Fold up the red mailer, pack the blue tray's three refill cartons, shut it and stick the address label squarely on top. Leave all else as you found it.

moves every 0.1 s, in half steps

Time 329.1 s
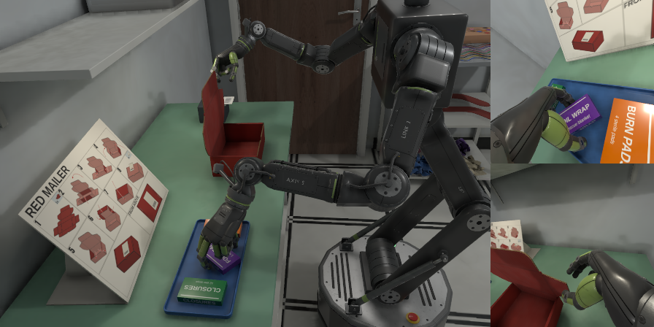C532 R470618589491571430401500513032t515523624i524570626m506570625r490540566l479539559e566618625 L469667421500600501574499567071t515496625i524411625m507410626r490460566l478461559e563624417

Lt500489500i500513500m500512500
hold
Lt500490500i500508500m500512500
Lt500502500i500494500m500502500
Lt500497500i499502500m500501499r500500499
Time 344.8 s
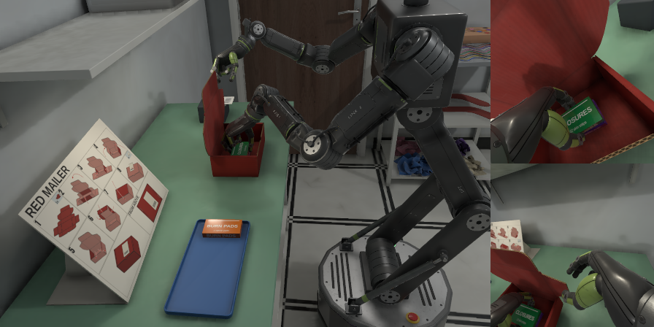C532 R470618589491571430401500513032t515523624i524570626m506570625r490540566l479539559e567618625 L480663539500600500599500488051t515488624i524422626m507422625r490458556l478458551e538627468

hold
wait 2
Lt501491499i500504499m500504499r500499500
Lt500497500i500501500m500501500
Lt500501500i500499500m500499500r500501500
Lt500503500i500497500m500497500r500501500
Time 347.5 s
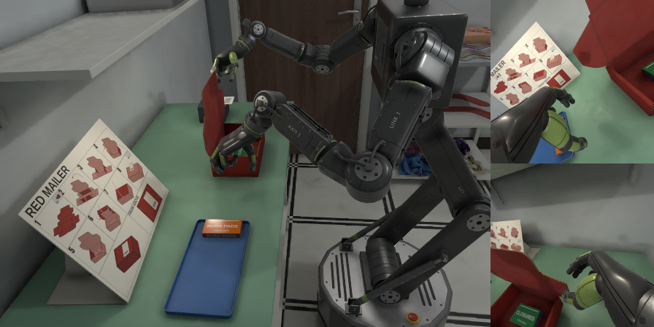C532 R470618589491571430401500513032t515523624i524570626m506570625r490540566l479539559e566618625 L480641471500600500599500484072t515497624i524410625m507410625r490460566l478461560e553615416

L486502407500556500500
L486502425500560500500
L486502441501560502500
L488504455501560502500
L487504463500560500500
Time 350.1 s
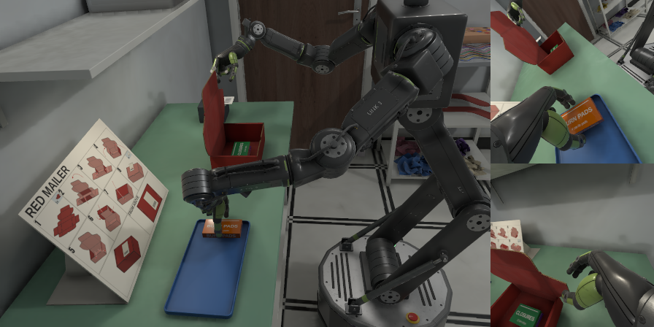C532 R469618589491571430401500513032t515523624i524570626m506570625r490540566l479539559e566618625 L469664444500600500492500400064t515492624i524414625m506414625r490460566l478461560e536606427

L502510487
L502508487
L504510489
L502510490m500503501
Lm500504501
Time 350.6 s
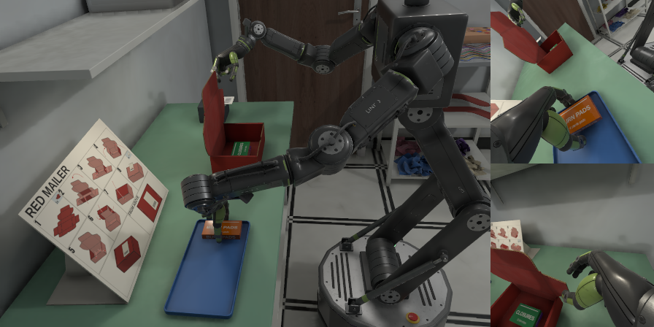C532 R470618589490571430401500513032t515523624i524570626m506570625r490540566l479539559e566618625 L468665442499600502492502400068t515493624i524412625m507409624r490460566l478461560e534605429

Lm500505502
Li500502500m500506502
Lt500494500i500501500m499508501
Lt500488500m499513500
Lt500489500i500499500m499512500
Lt500501500i500502500m500499500
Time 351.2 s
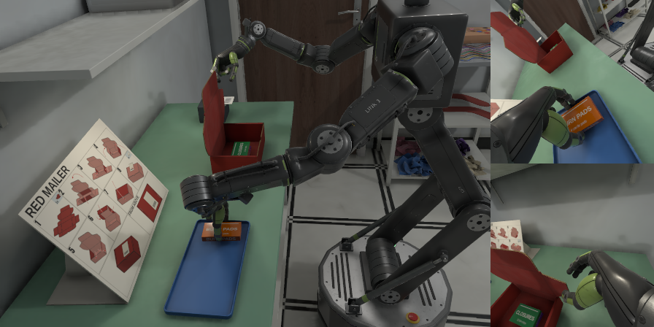C532 R470618589491571430401500513032t515523624i524570626m506570625r490540566l479539559e566618625 L468665442500600502492502400056t515485625i524411625m506418625r490460566l478461560e534605429

Lt500498500i500506501m500498500r500500499l501500499
Lt500493499i499509500m500502499r500500497l501500497
Lt500489498i499511500m500505499
Lt500492499r500500497l501500497
Lt500492499i500511500m500508499r500500497
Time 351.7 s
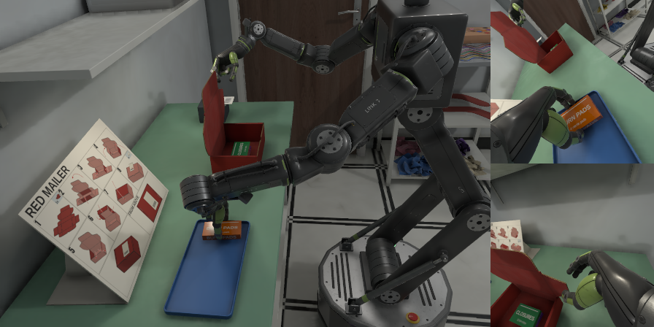C532 R470618589490571430401500513032t515523624i524570626m506570625r490540566l479539559e566618625 L468665442500600502492502400052t516482624i524413625m506415625r490460563l479461557e534605429

Ll501500498
Lt500491499i500506500r500500497l500500498
L506496498l500500498
L504454499r500499497l500500498
L503410503500496500500
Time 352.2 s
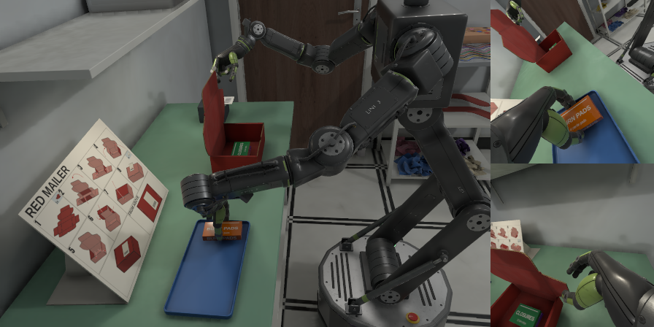C532 R469618589491571430401500513032t515523624i524570626m506570625r490540566l479539559e566618625 L469663442500600500492500400051t515483624i524417625m506417625r490460559l479461553e536605427

L511406522500480500500r500499498l500499498
L522430542500466500500e551508446
L529448556500456500500e555510448
L530456566500450500500r499499499l500499499
L531466576503446500500
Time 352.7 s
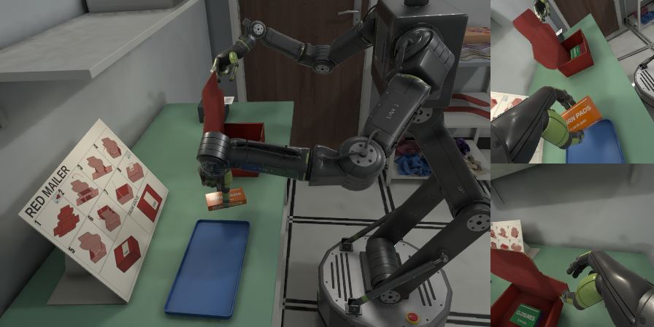C532 R470618589491571430401500513032t515523624i524570626m506570625r490540566l479539559e567618625 L474645452500600499523499403051t515483624i524417625m506417625r490459557l478459551e548605414

L530472582503444500500
L527478587503444500500r500498499l500499500
L522482597502444499500
L518486605502444499500
L515488610500444500500
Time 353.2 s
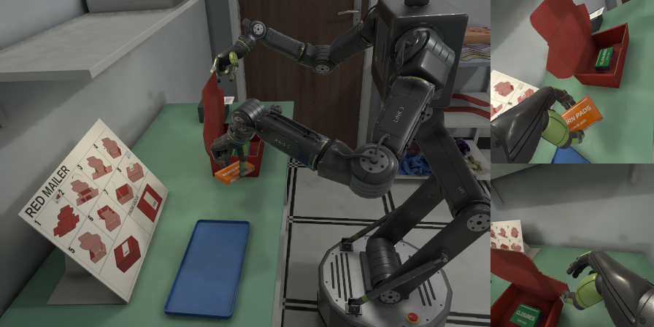C532 R470618589491571430401500513032t515523624i524570626m506570625r490540566l479539559e566618625 L480640477500600499569499427051t515483624i524417625m506417625r490457556l478458551e552609412

L512490616500446500500
L509490618501448502500
L506492618501452502500
L505494617500456500500
L501500615500462500500
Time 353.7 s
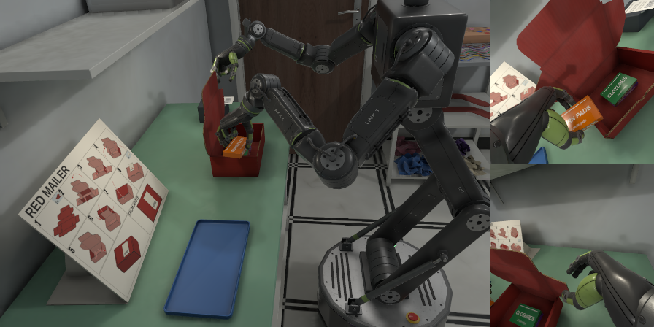C532 R470618589491571430401500513032t515523624i524570626m506570625r490540566l479539559e566618625 L482639505500600500592500462051t515483624i524417625m506417625r490457556l478458551e539619437

L499506616500468500500
L498520612500474500500
L497536605500480500500
L497550584500488500500
L499558548
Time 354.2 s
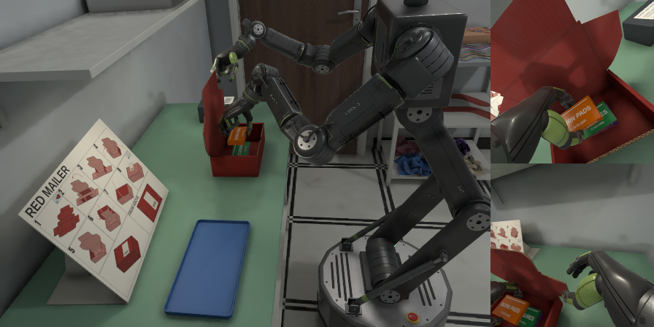C532 R470618590491571430401500513032t515523624i524570626m506570625r490540566l479539559e567618625 L480646537501600500599499487051t515483624i524417625m506417625r490457556l478458551e534622466

L499558517
L501550502501500502500e512512498
L503538497
L502528496t501489498
L502516499
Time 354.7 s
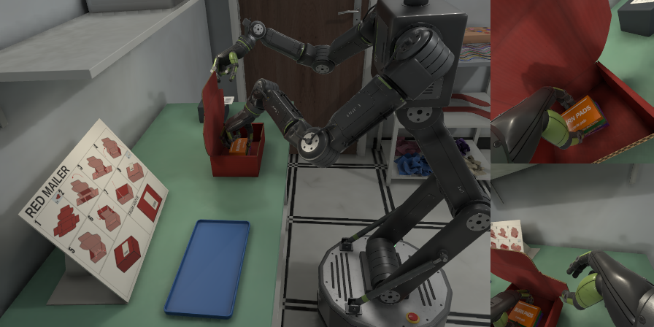C532 R470618589491571430401500513032t515523624i524570626m506570625r490540566l479539559e567618625 L480658539500600500599500488051t515483624i524417625m506417625r490457556l478458551e537626467

L503508497
hold
hold
L500498497500500500500
hold
hold
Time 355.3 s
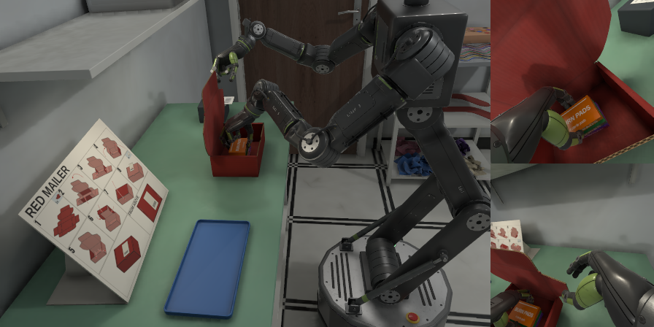C532 R470618589491571430401500513032t515523624i524570626m506570625r490540566l479539559e566618625 L480658539500600500599500488051t515483624i524417625m506418625r490457556l478458551e537626467

hold
hold
L502498499
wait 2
Lt501490499m500505500
Lt501495500i500502500m500503500
Lt500501500i500499500m500500499
Lt500502500i500497500m500498500
Lt500504500i500496500m500496500
Lt500508500i500495500m500494500r500502502l500501502
Li500498500m500497500r500501504
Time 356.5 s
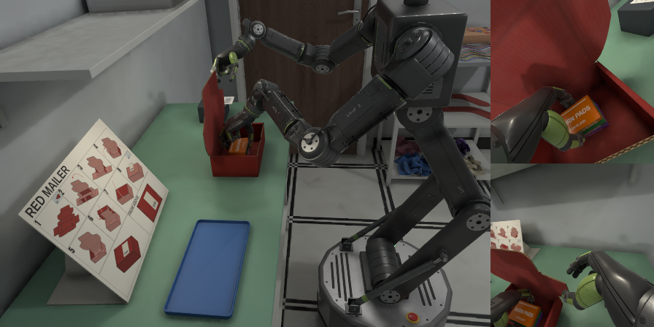C532 R470618589491571430401500513032t515523624i524570626m506570625r490540566l479539559e567618625 L480658539500600500599500488061t515489624i524412625m506413625r490457556l478458551e537626467

Lr500502507l501502505
Li500501500l501501503
Lr500500504l501502503
Lr500500502l501501503
L502492496r500500502
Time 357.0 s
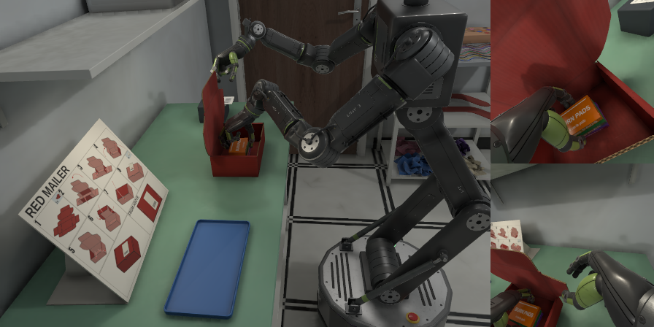C532 R470618589491571430401500513032t515523624i524570626m506570625r490540566l479539559e567618625 L480658539500600500599500488066t515493624i524412625m506412625r490459564l479461558e537626467

L503486495
L505470493r500500501l500500501
L508450491r500501501l500500501
L506452492
L503474495
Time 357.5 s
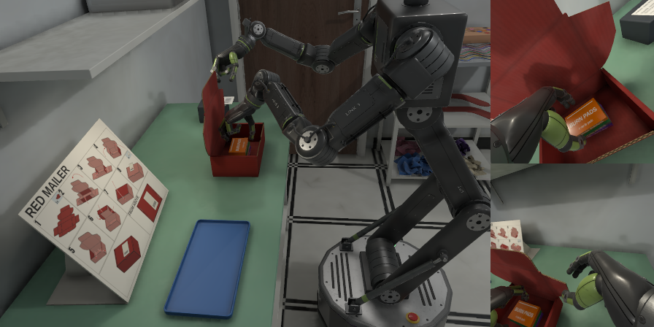C532 R470618589491571430401500513032t515523624i524570626m506570625r490540566l479539559e567618625 L481650538500600500599500488066t515493624i524412625m506412625r490460566l479461559e535624467

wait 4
L502500496
hold
L502498496
hold
hold
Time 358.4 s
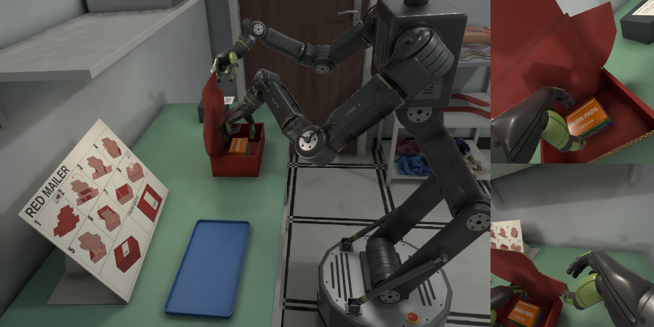C532 R470618589491571430401500513032t515523624i524570626m506570625r490540566l479539559e567618625 L481650538500600500599500488066t515493624i524412625m506412625r490460566l479461559e535624466

L502494490502500499500t500498500i500502500m500501500
L505472454507500499500t500487500i500513500m500512500
L509450411514500498500
L508440389523500496500t500488500i500512500m500512500e519496392
L507440384527500495500t500499500i500501500m500501500e528492387
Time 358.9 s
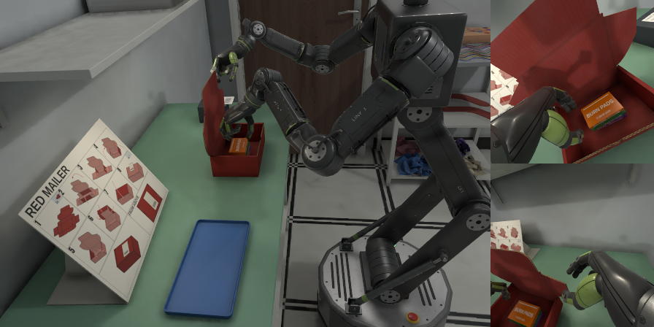C532 R470618589491570430401500513032t515523624i524570626m506570625r490540566l479539559e567618625 L482641523501600510599500488041t515481624i524426625m506424625r490460566l479461559e538624451

L498446383530500495500t500495500i499502500m500502500r500500499l500499499
L487450385533500496500t500498500i500503500m500504500r500500501l500500501
L472452390540500495500t500497500i500504500r500500501l500500501
L457450400546498495500i500501500m500501500
L433446431547498494500t500494499i500502499m500501499r500500498l500500499
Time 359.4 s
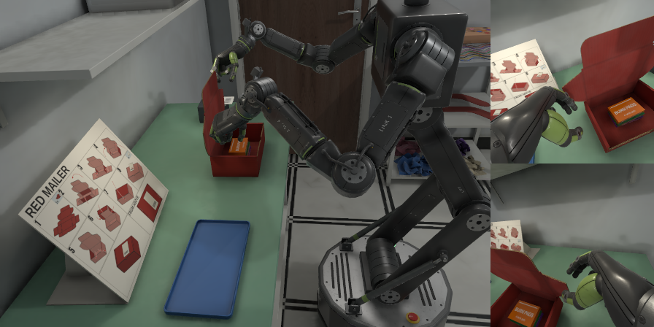C532 R470618589490571430401500513032t515523624i524570626m506570625r490540566l479539559e567618625 L476628494505590543599500488033t515477624i524429625m506429625r490460566l478461560e549620425

L416446466547500494500t500499500i500501500m500501500r500500499l501500500
L418456493539500496500t500496499i500503500m500503500r500500499l501500499
L434472506527500498500t500502501i500498501m500499501r500500501l500500501
L455482509517500499500i500499500m500500501
L471486506510498499500i500499500
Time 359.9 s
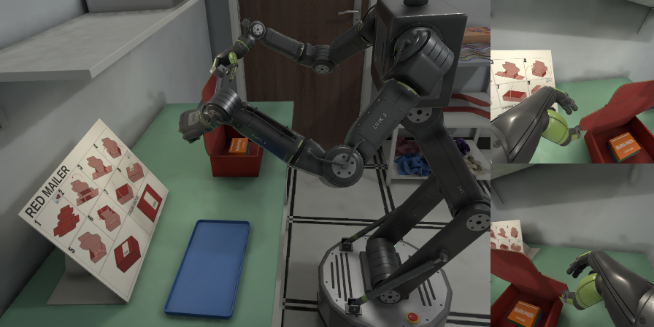C532 R469618589491571430401500513032t515523624i524570626m506570625r490540566l479539559e567618625 L457617492509572568599499487031t515476624i524430625m506429625r490460566l479461560e541617432

L487492503506498500500t500501500
hold
hold
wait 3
L503498500
L504498502
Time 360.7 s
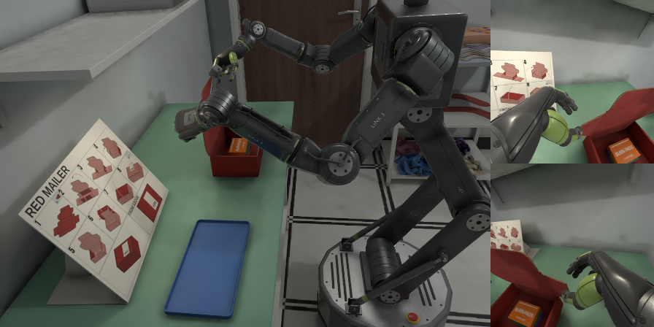C532 R470618589491571430401500513032t515523624i524570626m506570625r490540566l479539559e567618625 L455617493509571570599500488032t515477624i524430625m506430626r490460566l478461560e540617433

hold
hold
hold
R494514484 L504514515
R487532469500498500500 L507532530
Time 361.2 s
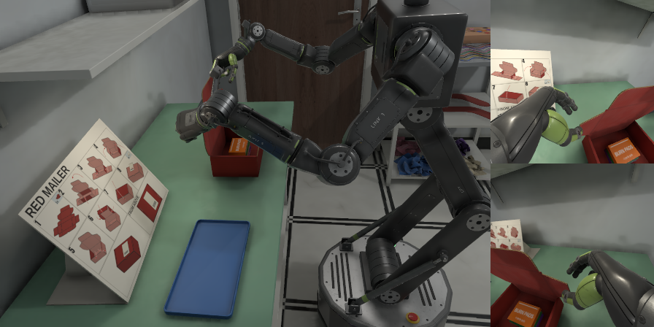C532 R469620587491571430401500513032t515523624i524570626m506570625r490540566l479539559e566618624 L456619495509571570599500488032t515477624i524430625m506430626r490460566l478461560e541618433

R488540461 L508542540
R492536462 L507538539
R497530469 L507530533
R502522477 L507520523
R504510486 L505510512
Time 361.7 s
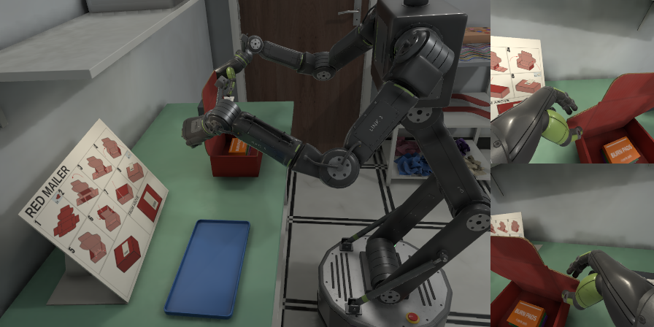C532 R467629579491571430401500512032t515523624i524570626m506570625r490540566l479539559e566623619 L457628503509571570599500488032t515477624i524430625m506430626r490460566l478461560e542623438

hold
R502498499
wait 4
R501496502
hold
hold
R503498500
hold
Rt500505500i500494500m500495500 Lt500495500i500504500m500506499
hold
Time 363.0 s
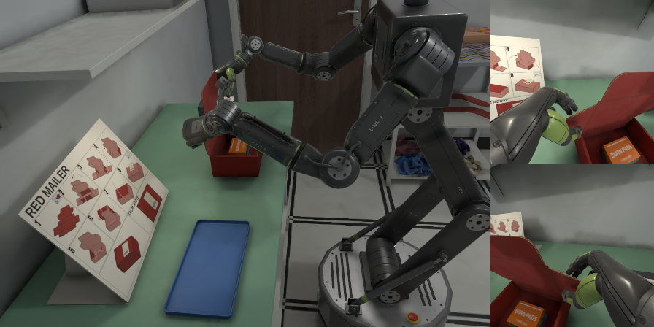C532 R467629579491571430401500512026t515526624i524567626m506568626r490540566l479539559e566623619 L457628503509571570599500488027t515474624i524432625m506433625r490460566l478461560e542623438

Rt500505500i500494500m500495500 Lt500495500i500505500m500506500
Rt500505500i500494500m500495500 Lt500495500i500505500m500505500
Rt500504500i500494500m500495500 Lt500496500i500505500m500505500
Rt500504500i500494500m500494500 Lt500496500i500505500m500505500
Rt500505500i500493500m500494500 Lt500495500i500505500m500505500
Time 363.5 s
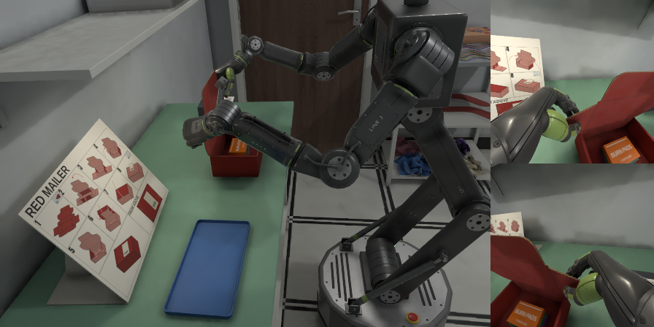C532 R467629579491571430401500512011t515533625i524558626m506559626r490540566l479539559e566623619 L457628503509571570599500488012t515467625i524440625m506441625r490460566l478461560e542623438

Rt500505500i500493500m500494500 Lt500495500i500505500m500505500
Rt500505500i499494500m500494500 Lt500495500i500505500m500505500
Rt500505500i499498499m500494500 Lt500495500i500505500m500505500
Rt500505500 Lt500495500i500505500m500504500
Rt501510496i499492497m500496497r500500499 Lt500495498i499502499m500502499l501500499
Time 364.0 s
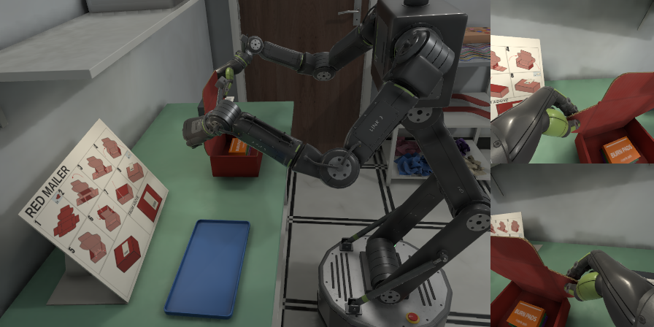C532 R467629579491571430401500512000t515538625i524553626m506552626r490540566l479539559e566623619 L457628503509571570599500488000t515462625i524447626m506447626r490460566l478461560e542623438

Rt502519491i497487495m499492494r500500497l500500498 Lt501484494i498506497m499507496r500500498l501500498
Rt503527487i495483494m498487492 Lt503475489i497510495m499511493r500500497l501500497
Rm499488493r500500497l501500497 Lt503473487i497512494m499513492r500500497
Ri498484493r500500497 Li498513494m499514492r500500497l501500497
Ri502484493m501490494r500500497l501501497 Lr500500497
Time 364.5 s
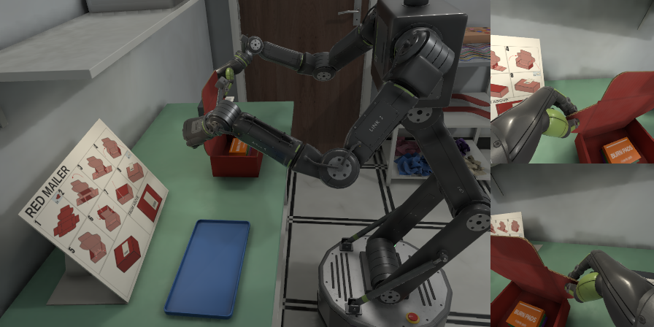C532 R467629579491571430401500512000t515538624i521550625m508550624r490540562l479539556e566623619 L457628503509571570599500488000t515460624i523447625m507448625r490460563l479461557e542623438

Ri499486494r500500497 L503496500i497512495r500500497l500500498
Rt501528487i494491496r500500497l500500498 Lr500500497l500500498
Rt501529487m498492496r500501497l500500498
Lr500499497l500499498
Ri496486494m499491495r500501498l500501498
R503496500
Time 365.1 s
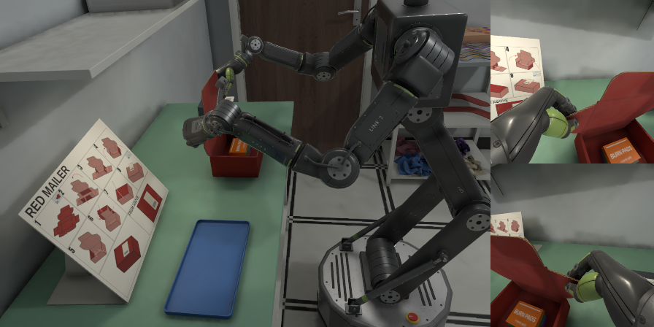C532 R467629579491571430401500512000t516539624i525551626m505551624r490541557l479540552e566623619 L457628504509571570599500488000t514460624i522447625m503448625r490459557l479460552e542623438

Lr499499499l500499499
Rr499501499l500501499
hold
R504496499500502500500 L504498499500498500500t503474488r500498499l500499499
R512498498501516502500r500502499 L511498501498486501500
R520498496500530503500 L520498502498472501500
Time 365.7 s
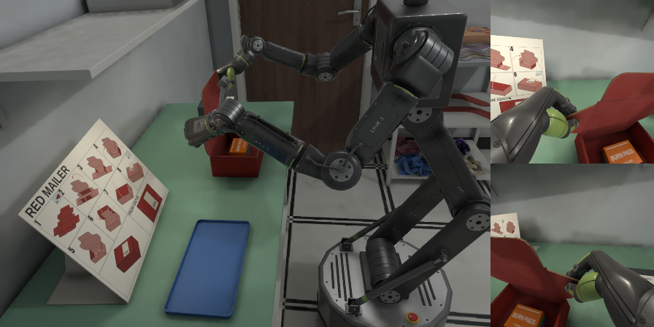C532 R467629579485571431402500520000t516538624i526550626m505551624r490543556l478542551e567624619 L458628504503571570600501495000t514460624i522447625m503448625r490457556l478458551e544624438

R526498494500534503500 L527500501500464503500
R526498491498536504500 L528500502501464504500
R522500489498536504500 L527502504503464503500
R521502488498536504500 L524502506503464503500
R522502486498536504500 L524504506503464503500
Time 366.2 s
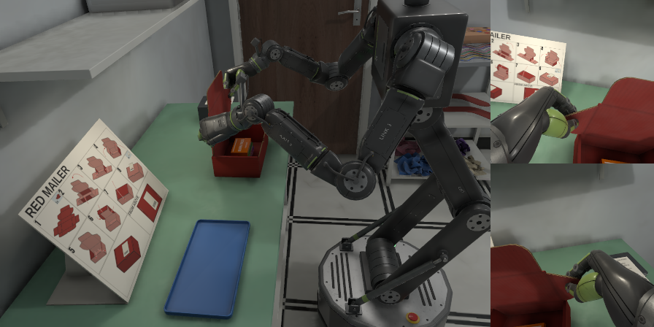C532 R473629578460569440415496552000t514539624i526549625m505553625r490543556l478542551e576633615 L463628503476570568596504529000t513460624i522448625m503447625r490457556l478458551e553633439

R523502483498536504500i494487494m500488494 L525504508503464503500t503474488m502515491
R521504482498536504500 L526504509501464502500
R521506482498536504500 L525506511501464502500
R520508480497536503500t506525488i498486493m500486492 L523506512503464503500e520526548
R520510480497536503500 L521506516504464502500
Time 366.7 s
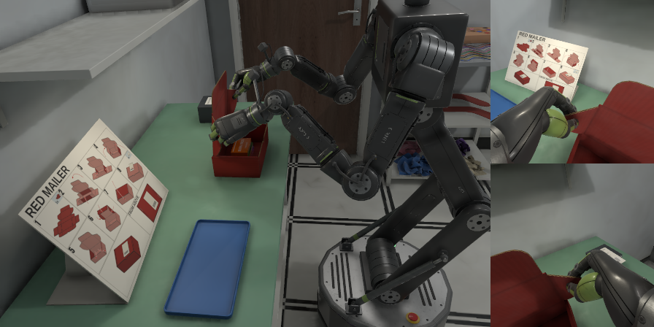C532 R477629576439566456437494578000t513541623i523551626m509554626r490543556l478542551e581642602 L468629504453567557580506559000t513459624i522448625m506447625r490457556l478458551e560641450

R519510479497534503500e505516454 L523508517504466502500
R518510474497534503500e500508469 L522508520503466503500e515514548
R517512470497534505500e495506470 L524510522504464505500e507508536
R514512464497534505500e493504467 L524510525505466506500e500504531
R512512458498530507500t505523490i495484493m495484492e488502471 L520510530505470506500e496502529
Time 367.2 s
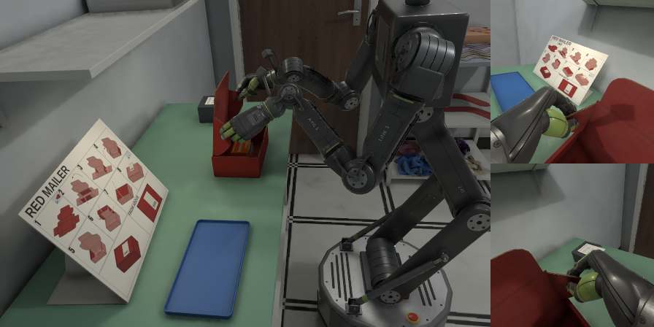C532 R481630571424561477466494594000t515541623i524552626m509554625r490543556l478542551e581644593 L473630508433561541556506582000t515459624i522446625m506448625r490457556l478458551e564644461

R508512454498524507500e485498476 L517510535504476507500e491498526
R504512455498514507500e484496485 L515510537502484506500e487496519
R503510458498506507500t502525488m496488493e490498485 L514512538502492506500t500475489i498515494m499513493e494498518
R510516468501502510500t501527487m497491494e509506492 L519518529502500509500e520510512
R519524476503496513500i490482492m498493496 L527524519502506512500e539518496
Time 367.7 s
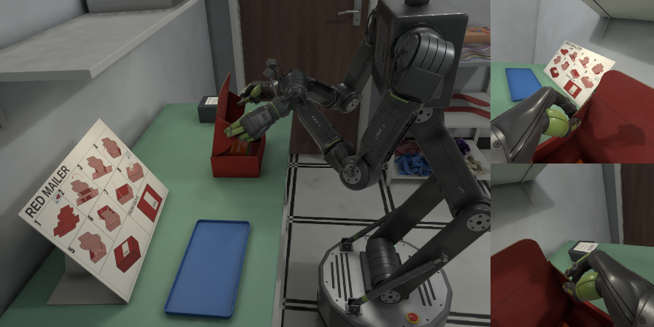C532 R483633565416553487480492598000t520538624i529554627m507549624r490543556l478542551e580645589 L477632512422554532544509590000t520460624i523444626m509447625r490457556l478458551e564645465

R523528481504492515500 L529526515503510513500t494475488i498517492
R524530485503490513500 L529530512503512516500
R522532489502490512500t498526488i493478490 L526532509502512514500t494476489i497516494
R521536490503490510500 L523534509502512512500
R518538493505490509500t498525488i494479491 L519534507501512510500
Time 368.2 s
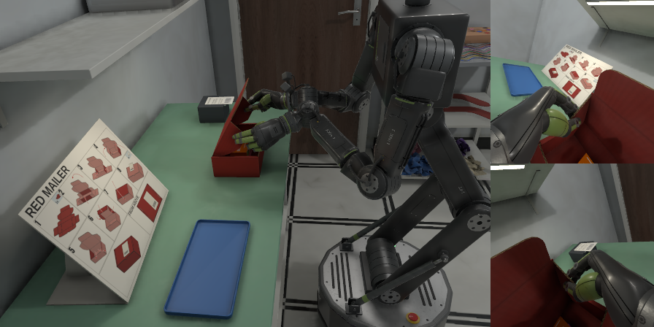C532 R489639564410541486478486596000t519539624i525555627m507551624r490543556l478542551e591647594 L483638511416542536545514588000t519460624i525443626m509447626r490457556l478458551e574648458

R517538496504488507500 L517536501498512507500
R512534498503488503500 L513530500497514505500
R507526499503488500500 L508524501496514501500
Rt497526488m498492496 L504516505
hold
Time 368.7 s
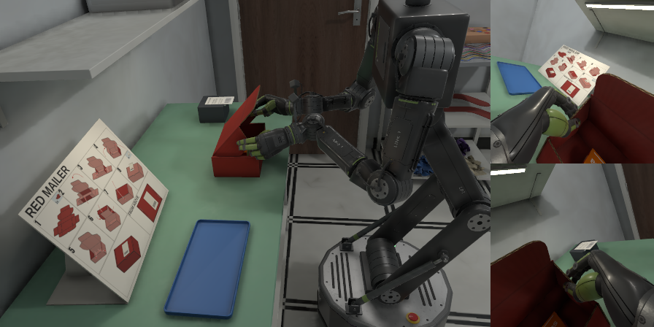C532 R492643565409537481474483595000t519539624i527554627m506550624r490543556l478542551e597647599 L485643510416538540549518585000t517460624i525444626m509447626r490457556l478458551e578648451

R499510496
Rm500494497
L501508507t497481492i496512495m496512493
Lt498494498i499504499m498504498
L500506506499504498500t500501500i500499500m501498500
Rt496527487i492480491m499495497 L500504503499502498500t500503500i501497500m502496501
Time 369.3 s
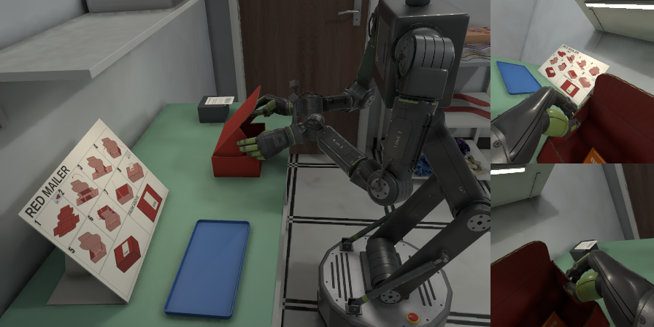C532 R492644565409537481474483595000t519538624i527554627m507550624r490543556l478542551e597647599 L485643510417538541550518585001t518461624i525442627m508447625r490457556l478458551e579648451

L500502500t500505500i500496499m502494500
Ri492479490 L499500498499500498500t498517500i501486499m500483500r500502504l500502504e493496495
R499508496502496496500 L497498497t498520500i499479498m499483499r500501504l500501503
L499496496500498500500t498515500i498485499m499485500r500502507l501502505
Rt495526487i493480491m499496498 L503496495501500502500i498495500m498492500l501500503
